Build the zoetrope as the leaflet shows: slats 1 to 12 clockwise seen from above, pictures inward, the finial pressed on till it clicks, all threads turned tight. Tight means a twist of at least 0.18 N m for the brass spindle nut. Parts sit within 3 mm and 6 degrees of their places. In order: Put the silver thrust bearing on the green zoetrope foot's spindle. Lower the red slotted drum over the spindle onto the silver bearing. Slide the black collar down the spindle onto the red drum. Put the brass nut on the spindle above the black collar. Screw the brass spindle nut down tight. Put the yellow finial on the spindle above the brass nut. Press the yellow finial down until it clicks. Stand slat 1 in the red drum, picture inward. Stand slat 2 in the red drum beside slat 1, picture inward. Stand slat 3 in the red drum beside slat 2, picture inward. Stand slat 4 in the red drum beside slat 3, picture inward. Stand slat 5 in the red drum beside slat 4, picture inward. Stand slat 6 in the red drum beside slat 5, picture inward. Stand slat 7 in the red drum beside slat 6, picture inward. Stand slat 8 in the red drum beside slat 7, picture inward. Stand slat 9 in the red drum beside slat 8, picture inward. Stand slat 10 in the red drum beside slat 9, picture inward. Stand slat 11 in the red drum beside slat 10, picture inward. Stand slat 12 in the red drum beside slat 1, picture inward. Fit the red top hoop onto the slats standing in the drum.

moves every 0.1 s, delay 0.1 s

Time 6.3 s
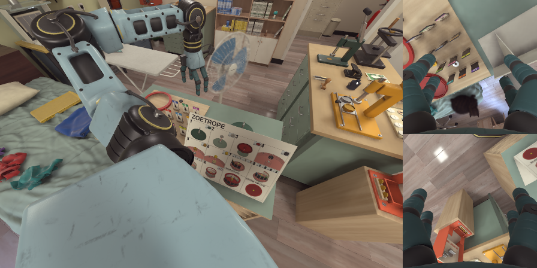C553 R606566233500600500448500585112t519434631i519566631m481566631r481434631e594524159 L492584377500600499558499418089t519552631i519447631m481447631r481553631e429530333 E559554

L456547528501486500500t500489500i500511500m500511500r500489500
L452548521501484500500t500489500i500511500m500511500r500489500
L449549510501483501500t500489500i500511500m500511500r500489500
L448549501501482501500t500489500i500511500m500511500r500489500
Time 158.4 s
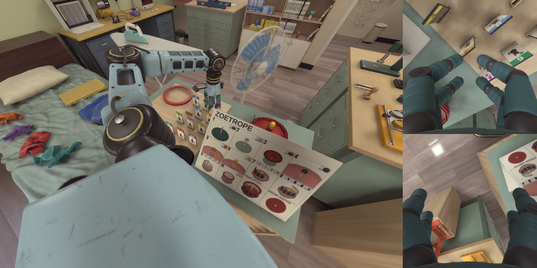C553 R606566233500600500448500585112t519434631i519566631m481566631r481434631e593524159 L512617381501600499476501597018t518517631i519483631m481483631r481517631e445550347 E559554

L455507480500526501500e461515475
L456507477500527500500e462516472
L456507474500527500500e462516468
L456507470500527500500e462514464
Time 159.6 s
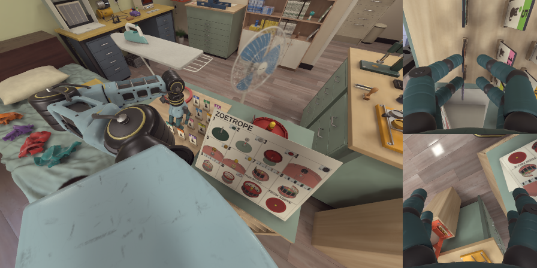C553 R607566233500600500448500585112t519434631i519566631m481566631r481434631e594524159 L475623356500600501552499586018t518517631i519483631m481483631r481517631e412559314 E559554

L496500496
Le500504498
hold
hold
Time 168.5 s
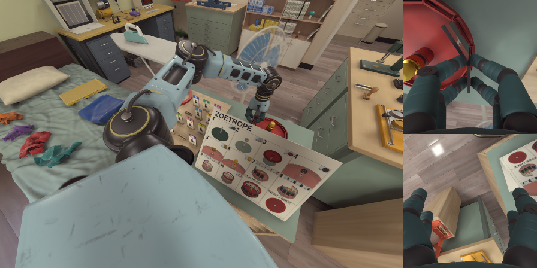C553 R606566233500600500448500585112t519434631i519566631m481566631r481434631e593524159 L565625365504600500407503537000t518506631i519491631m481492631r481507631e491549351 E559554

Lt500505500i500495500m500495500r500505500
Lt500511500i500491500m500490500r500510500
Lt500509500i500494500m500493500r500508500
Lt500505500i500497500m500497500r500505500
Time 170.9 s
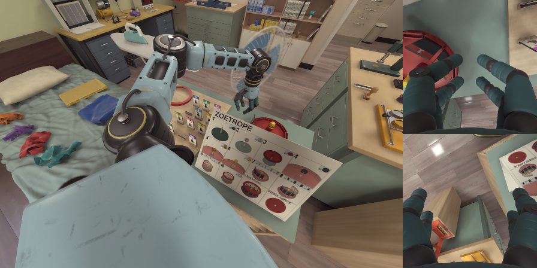C553 R606566233500600500448500585112t519434631i519566631m481566631r481434631e593524159 L551613372502600498435503576018t518517631i519483631m481483631r481517631e477545353 E559554

L473507510501526501500
L473507508500526501500
L473507507500526501500
L473507507500526501500
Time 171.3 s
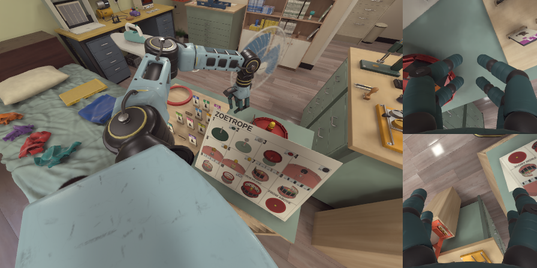C553 R606566233500600500448500585112t519434631i519566631m481566631r481434631e593524159 L543615375501600499458502591018t518517631i519483631m481483631r481517631e471547353 E559554

L472507506501526500500
L472506506501526500500
L472506505501526500500
L472507505500526501500
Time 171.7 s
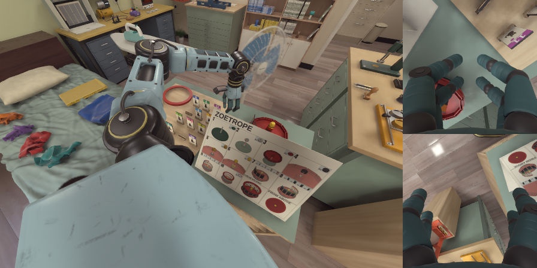C553 R606566233500600500448500585112t519434631i519566631m481566631r481434631e593524159 L535618378501600499485501599018t518517631i519483631m481483631r481517631e464548352 E559554

L472507504500526501500
L471507502500526500500
L471507501501526500500
L471507501501526500500
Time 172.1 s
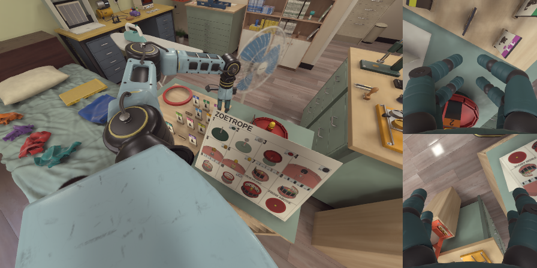C553 R606566233500600500448500585112t519434631i519566631m481566631r481434631e593524159 L526620379500600499513501599018t518517631i519483631m481483631r481517631e458549351 E559554

L471507500501525500500
L472507500500525500500
L473506500500524500500
L477505500500520501500
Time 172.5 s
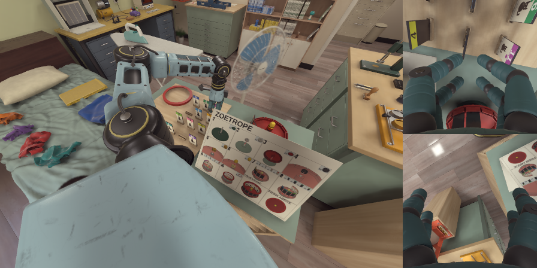C553 R606566233500600500448500585112t519434631i519566631m481566631r481434631e593524159 L518623380500600500539500592018t518517631i519483631m481483631r481517631e450550349 E559554

L482503500500515501500
L489502499500509500500
L494500499500505500500
hold
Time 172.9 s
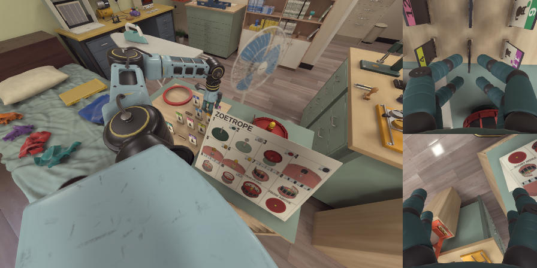C553 R606566233500600500448500585112t519434631i519566631m481566631r481434631e593524159 L513624380500600500553500585018t518517631i519483631m481483631r481517631e446551347 E559554

L499499499
hold
hold
L499508499
L500518499
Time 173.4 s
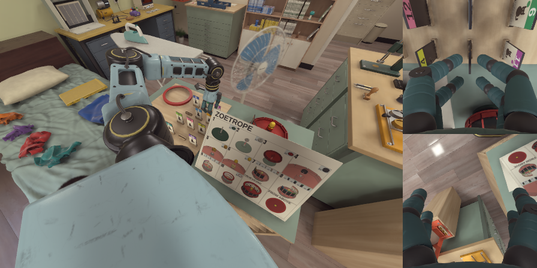C553 R606566233500600500448500585112t519434631i519566631m481566631r481434631e593524159 L512624380500600500554500584018t518517631i519483631m481483631r481517631e445551347 E559554

L500527499
L500530499t500494500i500506500m500505500r500496500
L499525499
L499517499t500494500i500506500m500505500r500496500
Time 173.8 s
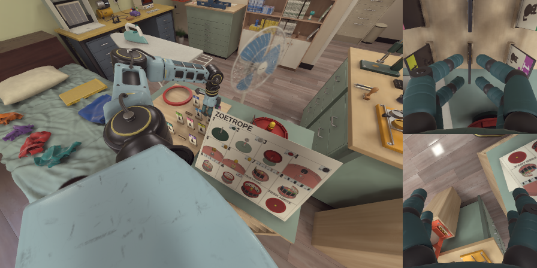C553 R606566233500600500448500585112t519434631i519566631m481566631r481434631e593524159 L512632380500600499554501584013t518514631i519485631m481485631r481516631e447552348 E559554

Lt500494500i500506500m500505500r500496500
Lt500494500i500506500m500505500r500496500
Lt500494500i500506500m500505500r500496500
Lt500499499i500501499m500505500r500495500
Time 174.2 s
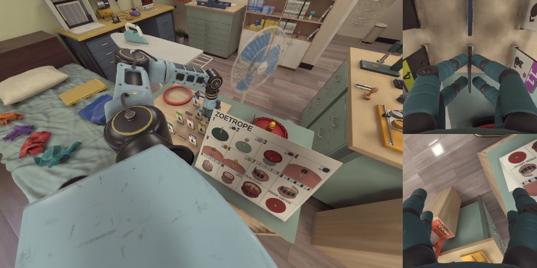C553 R606566233500600500448500585112t519434631i519566631m481566631r481434631e593524159 L512635380500600500554500584001t518508632i519491632m481491631r481511631e448552348 E559554

Lm500501500
Lt500496499i500504499m500503499r500499500
Lt500489496i500514494m500512494r500491495
Lt500484493i500523489m500521489r500482490
L500498499t500481490i500528484m500526484r500476486
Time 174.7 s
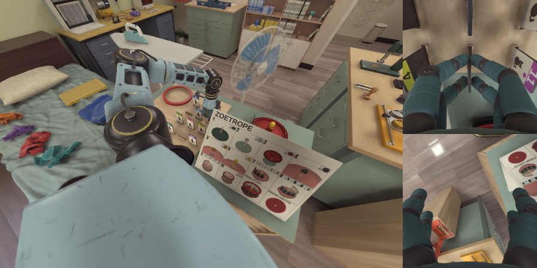C553 R606566233500600500448500585112t519434631i519566631m481566631r481434631e593524159 L512635380500600500554500584000t518507632i519492632m481492631r481508631e448552348 E559554

L500488499r500477487
L500477499
L503463499501498500500
L507456499501495500500m500524485
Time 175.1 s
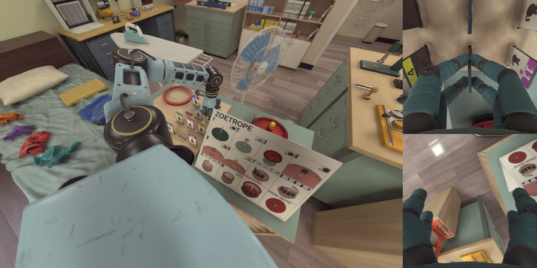C553 R606566233500600500448500585112t519434631i519566631m481566631r481434631e593524159 L512631380500600500554500584000t518506631i519492631m481493631r481508630e447552348 E559554

L515459498500490500500
L523467498500485500500
L531475497500481500500
L537480497500477500500
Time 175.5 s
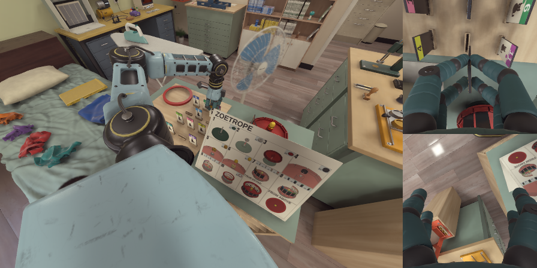C553 R606566233500600500448500585112t519434631i519566631m481566631r481434631e594524159 L517620380500600500545500589000t518506631i519492631m481493631r481508630e448551348 E559554

L540481497500475500500
L541482497500474500500
L542481497500474500500
L542481497500474500500
